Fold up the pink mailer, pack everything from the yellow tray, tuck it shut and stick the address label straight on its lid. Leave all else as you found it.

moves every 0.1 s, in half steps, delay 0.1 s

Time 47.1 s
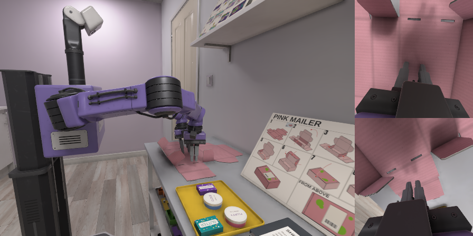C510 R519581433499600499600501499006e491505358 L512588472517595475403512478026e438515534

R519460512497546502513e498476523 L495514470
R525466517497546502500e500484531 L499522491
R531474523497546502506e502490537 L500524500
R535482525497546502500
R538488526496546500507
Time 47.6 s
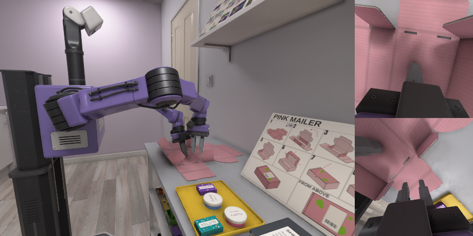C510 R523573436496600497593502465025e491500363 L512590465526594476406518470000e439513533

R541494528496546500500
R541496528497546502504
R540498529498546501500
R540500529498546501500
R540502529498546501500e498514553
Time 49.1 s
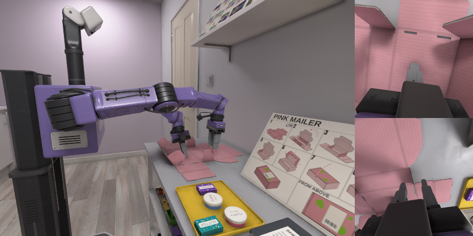C510 R544572451490599497531500405036e488509397 L512590465526593476406518470000e439513533

R499526503
R497550507
R495558508
R496546509
R500526507
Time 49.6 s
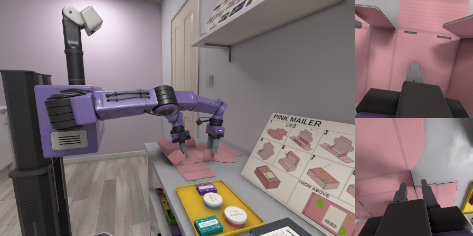C510 R544579452490599497531500405036e488511398 L512590465526593476406518470000e439513533

hold
hold
hold
R502502499500500500464
hold
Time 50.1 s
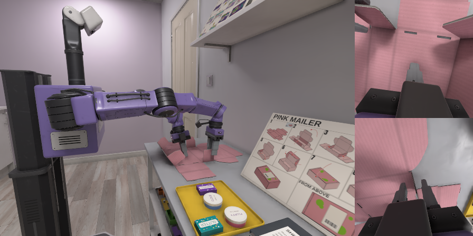C510 R543581453490599497531500405034e488513399 L512590465526593476406518470000e439513533

hold
hold
R502500499499500498500
R491490496501500494500
R480480494503500489500
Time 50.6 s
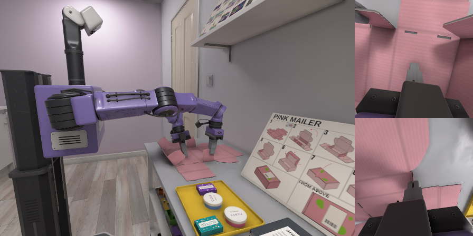C510 R543581453490599497531500405003e488512398 L512590465526593475406518470000e439514533

R466474488504500488500
R457472487504498491500e507440432
R451474486504498491500e503446437
R448480488504498491500e499454442 L503516505500498500500
R445488487504496491500
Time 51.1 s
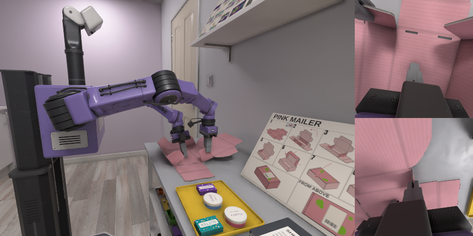C510 R537577450502600500530500404003e490500385 L511590464525594475406517470000e439513533

R444494486505496492500
R444502486503496493500
R445510487502496492500
R448518488502496492500
R448524488502496492500e494482475
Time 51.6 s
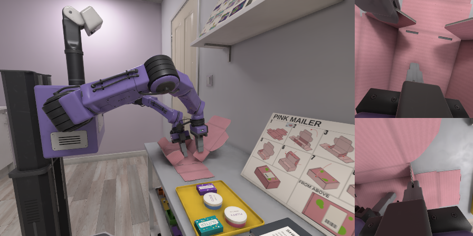C510 R527576447513599505530500405003e489491374 L511590464525593475406517469000e439514533

R452532488502496492500e496490479
R456536490502496492500e498494485
R468532494
R482526497 L504514507
L504504507
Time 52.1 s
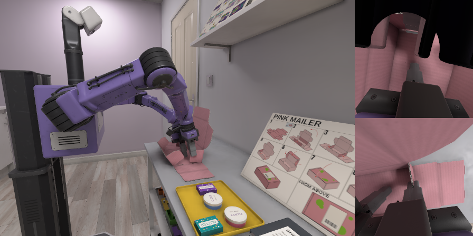C510 R519581445522597507530500405003e487487370 L511590464526593475406518469000e439514533

L504488510503500501500
L496460524508500505500
R497510502498500504500 L486428542513498506510e482456516
L476410553517498508500
L467408561518498510526
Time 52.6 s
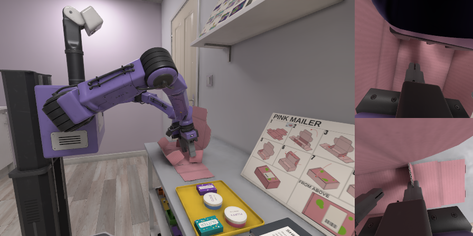C510 R519581445522597507530500405002e487487370 L510583469524595480406517469010e438510534

L457420567519498512500
R498510501499498503500 L443434571519498512519
L429454575519498512500e447458536
L421470578519496512509e442470539
L416490581520496513500e440480540
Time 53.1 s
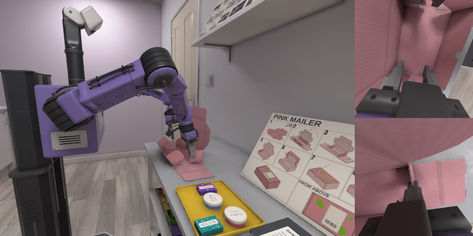C510 R519581445522597507530500405002e487487370 L499568483518598493406515470056e429498540

L420504579519498512500e442488536
L442508555514498510500e459494526
L470506531
hold
hold
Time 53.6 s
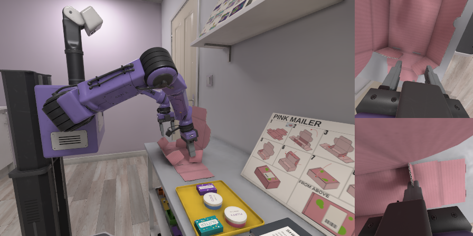C510 R519581445522597507530500405002e487487370 L487568495512599503406512469056e418495547

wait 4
L500502500
hold
hold
R494518499499500498500 L501520502500502500500
R489524497501498494500 L501536502500504500500
R489524497 L504536502500504500500
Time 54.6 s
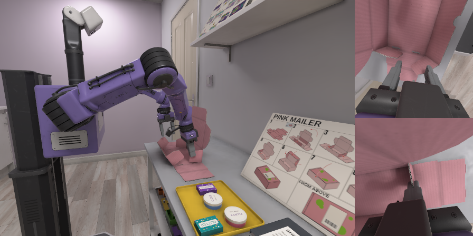C510 R519581445522597507530500405002e487487370 L486568495511599503406512469056e418495547

L512522504
L523510507
L532506510
R497512499 L538508512
L541512512499500503500
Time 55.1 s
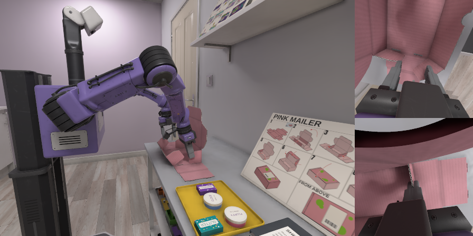C510 R518583445526596508531500405002e487486370 L489573496511599503405512471056e421497546

L541518512497500507500
L535520511497500511500e530520484
L524518508495500515500
L512514504495500518500
L504510502
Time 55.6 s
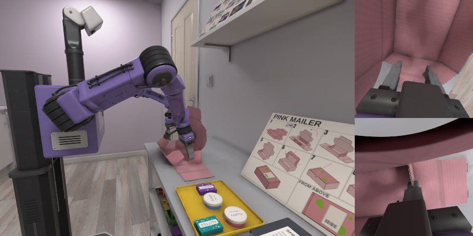C510 R518583445526596508531500405002e487486370 L496576498507600502405507471056e426500543

hold
R500510500498500504500
L502512503499500503500
hold
hold
R500512500 L503500501
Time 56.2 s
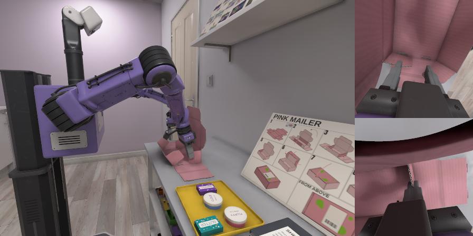C510 R517583444526596509531500405002e487486370 L497576498501600500404501471055e428501542

R500514500 L498486504
L476466515496500500500
R500514500 L447450528490500499509
L418458542486502497500e399498565
L399480547486502497516e384516571
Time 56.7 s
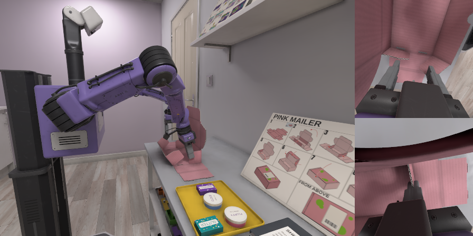C510 R517583444526596509531500405002e487486370 L492570501501600497404501471065e423499544

L394512534485502498500
L399538516485500498503
L427572496485500498500
L458594486486500497500
L486590481
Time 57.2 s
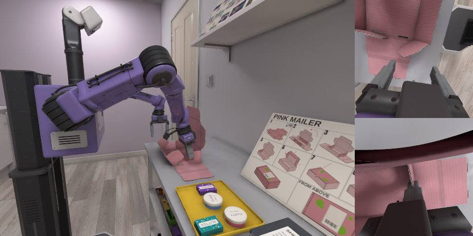C510 R517583444526596508531500405002e487486371 L473574506504599487404501472084e401504557

L500568481
L507538474
L515518467e532508491
L522506460507500503500e549498484
L527502460515502505500e566488473
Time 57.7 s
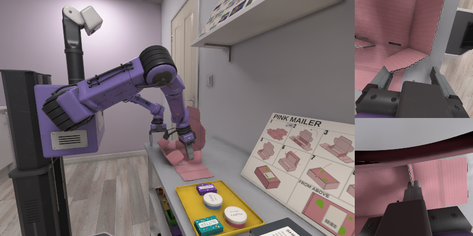C510 R517583444526596508531500405002e487486371 L472587500505599484404500472084e404508557

L528498459520500506500e577474461
L528496459522500505497
L529496460518500505500
L532494464515500505487
L530496465
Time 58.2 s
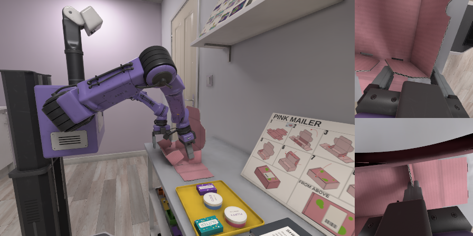C510 R517583444526596508531500405002e487486371 L478586492501600497404500472071e419504549

L527496464504500500483
L521498470
L516504473500500500460
L514506477498500501460
L512506478499498498490
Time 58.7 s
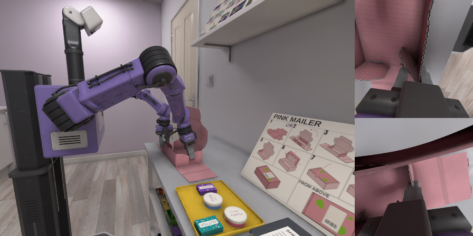C510 R518583444526596508530499405003e487486370 L481585486500600500404500473027e427501543

L514506482499498498494
L512506485499498498510e510508494
hold
hold
hold
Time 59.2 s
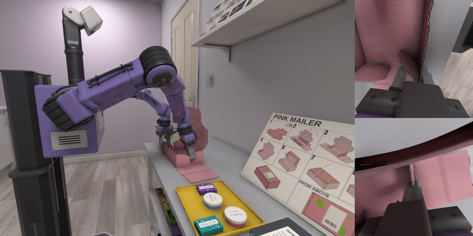C510 R519583444526596507529499404004e487486371 L482585484499600500404499473032e428502542

L507502496
L504480500
L501454502
L504424502e482464504
L508406505501500497500e479460504
L518416522503500493500
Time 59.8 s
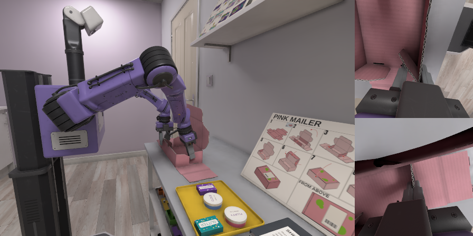C510 R518583444525596509529501404006e487486370 L482580484500600500404500472031e427499542

L526438541504500488526
L527468558504500483500
L522490562505500482500
L513502546504500488500
hold
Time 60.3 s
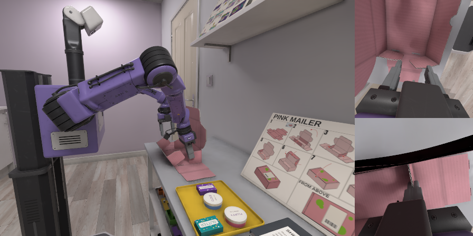C510 R517583445525596508530500405002e487486371 L486568494510600502404510472056e420495546

L503502508501500497500
hold
hold
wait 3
L494500494
L488504489
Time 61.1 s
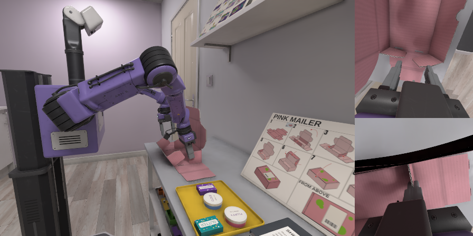C510 R517583445525596508530500405002e487486371 L487568496512599503405512472056e418496547

L490518488
L496534493e509516499
L503534498501500502500e512518500
L509524504
L519514507
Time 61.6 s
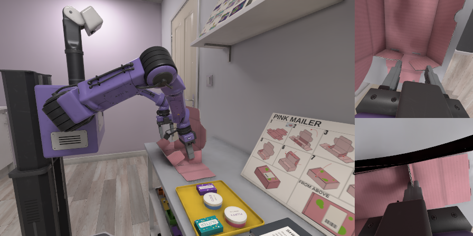C510 R517583445525596508531500405002e487486371 L486572494512599503405512472056e419497547

L531516511
L539520513
L540524515499500503500
L537526514499498506500
L534528512496500509500
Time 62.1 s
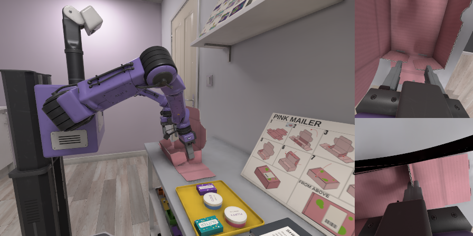C510 R517583445525596508530500405002e487486371 L491573496510599503405511472055e422498545

L521528508494500513500
L512524504493500516500
L503518501496500512500
L500514500
hold
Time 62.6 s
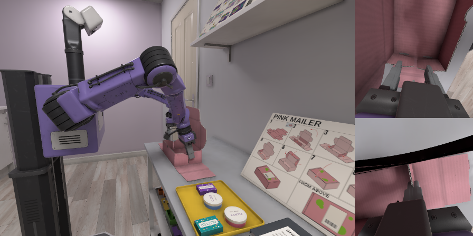C510 R517583445525596508531500405002e487486371 L496576498502600500404502472055e427500542

hold
R503506501 L500510500
R504502502499500503540 L500508500
R506502501499500503540
R506500501498500501533
R503500501
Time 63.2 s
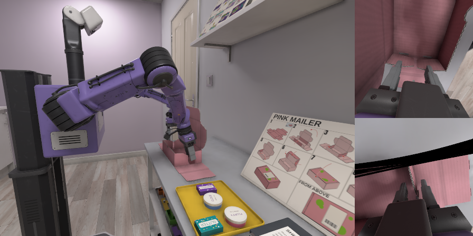C510 R518584445524597508531500405043e487487371 L496576498501600500404501472056e427500542

hold
hold
R500502500501500502500
R495504496498498508500
R487506491495498518500
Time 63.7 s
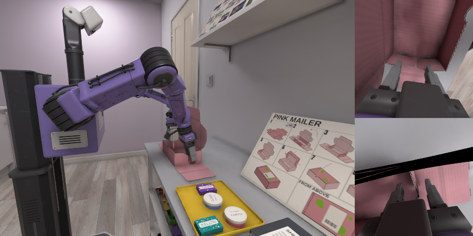C510 R518584445524597507531500405052e487487371 L496576498501600500404501472056e427500542

R484508486492498524500
R483512487491498527500e510528494
R485526491492498529500
R486538497491498527500
R491540501494500520500
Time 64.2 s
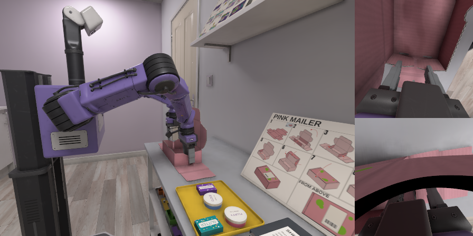C510 R514587442507600502532500405052e489491370 L496576498501600500404501472056e427500542

R495532503
R498520501
hold
hold
hold
R500506500500500500460
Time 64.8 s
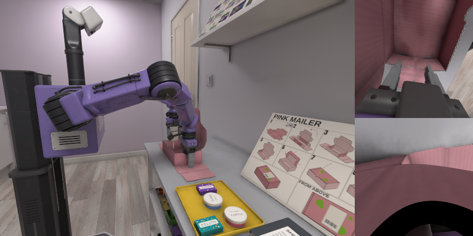C510 R513591443500600500532500405052e490495373 L496576497501600500404501472056e427500542

R500506500500500500460
R501506502500500500460
R503506501500500500483
hold
hold
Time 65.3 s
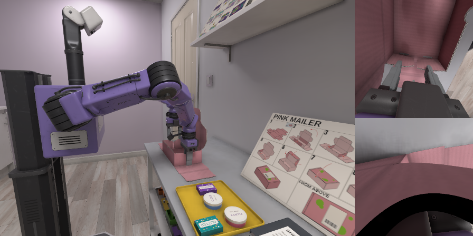C510 R513591442500600500532500405007e490495373 L496576497501600500404501472056e427500542

R503510501 L501500502499496503500
R503516501 L502484503499490503500
R503520501 L500472512499480503500e490488504
L495466522500468500500e482482509
L485476533500458500500e470484519
L478488540500454500500e463484523
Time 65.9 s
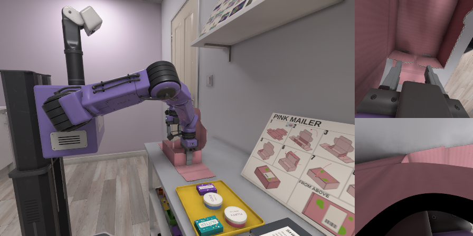C510 R513591443500600500532500405007e490496373 L495572499500600500407500463056e426499542

L473498543500452500500e461490524
L472504546500452500500
L473508548499452503496
L476510548499452503500
L481510549499452503491
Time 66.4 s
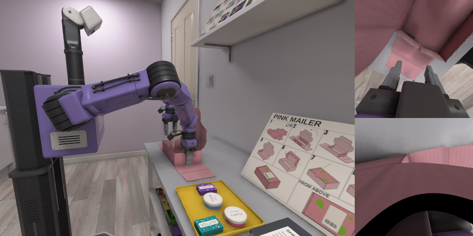C510 R513591443500600500533500405007e490496373 L489571508501600500426501433052e418496547

L484512550500452500500
L487512551500452500490e468504517
L488514552500452500500e470508516
L488516552501452502491
L491516553501452502500
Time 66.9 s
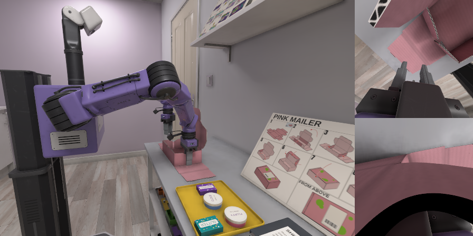C510 R513591443500600500533500405007e490496373 L485573518501600500454500411033e411496551

L491516550501454502491
L491516550498452501500
L490520549498452501493
L492524548500452500500
L494532539500452500493e491514508
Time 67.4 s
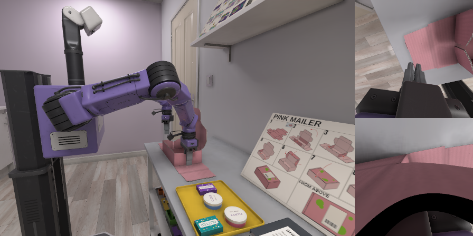C510 R513591443500600500533500405007e490496373 L483575528500600500484500401006e406497553

L498540530501454502500
L501546521500452500500
L505550511500452500500
L503544505500462500500
L504528502500476500500
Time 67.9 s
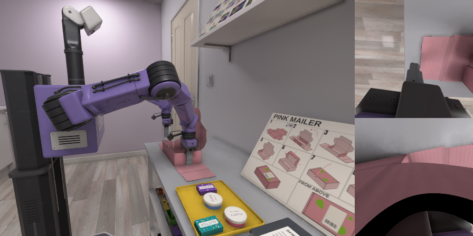C510 R513591443500600500533500405007e490495373 L481583535501600500522500403000e405499554

hold
hold
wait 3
L506504501
L507504500
hold
